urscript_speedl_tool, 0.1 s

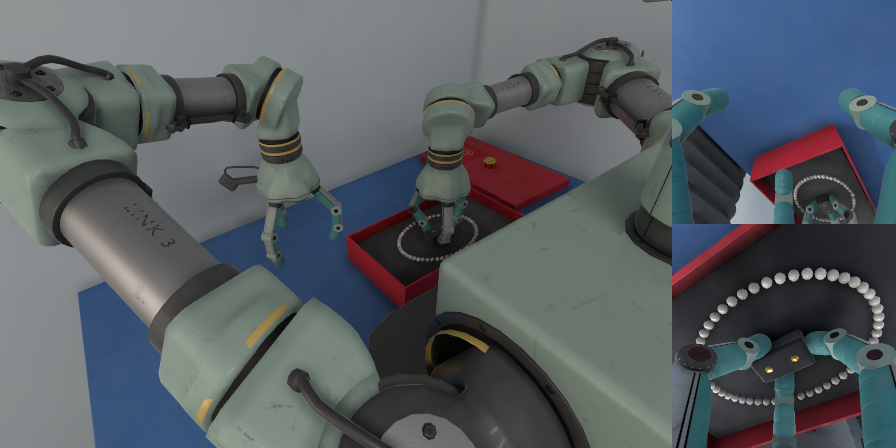R 158 490 624, 0 100 0, 89 0 -46, 31, tips 0 -21 146, 23 15 146, -19 11 146. L -99 401 521, 1 100 -1, -53 1 84, 100, tips 0 58 147, 50 -29 147, -50 -29 147. Base. Camera 539, -5 59 81, 100 9 0

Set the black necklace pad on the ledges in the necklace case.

speedl(in_tool([0.000, 0.000, 0.000, 0.00, 0.00, 0.00]), a=5) # right
rq_move(225) # right
set_thumb([0.000, -0.056, 0.046]) # right
set_index([0.064, 0.040, 0.058]) # right
set_middle([-0.066, 0.039, 0.061]) # right
speedl(in_tool([0.000, 0.000, 0.000, 0.00, 0.00, 0.00]), a=5) # left
rq_move(75) # left
set_thumb([0.000, 0.000, 0.000]) # left
set_index([0.000, 0.000, 0.000]) # left
set_middle([0.000, 0.000, 0.000]) # left
set_base([0.000, 0.000, 0.00])
